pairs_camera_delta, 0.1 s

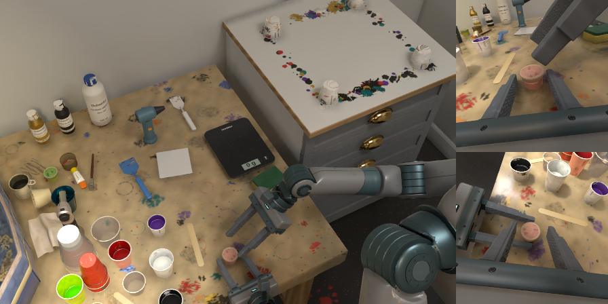R 25 254 1465, -62 69 37, -45 -70 55, 60. L 8 306 1504, -43 -49 76, 89 -36 27, 58. Camera 1391, -1 -62 -79

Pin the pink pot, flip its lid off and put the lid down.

R: position x=-3 y=+4 z=+3 | L: position x=+0 y=+1 z=+1 grip=-8
